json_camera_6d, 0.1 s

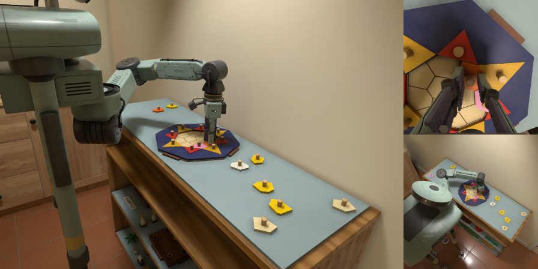R 32 13 990, -5 91 41, 9 41 -91, 22. Base. Camera 457, 5 -91 -41
{"arm": {"position": [0.032, 0.013, 0.990], "rotation": [0.995, 0.007, 0.097, 0.085, 0.411, -0.908], "gripper": 0.022}, "base": [0.000, 0.000, 0.000]}

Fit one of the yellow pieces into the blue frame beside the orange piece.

{"arm": {"position": [0.032, 0.007, 0.987], "rotation": [0.995, 0.007, 0.097, 0.086, 0.411, -0.908], "gripper": 0.022}, "base": [0.000, 0.000, 0.000]}
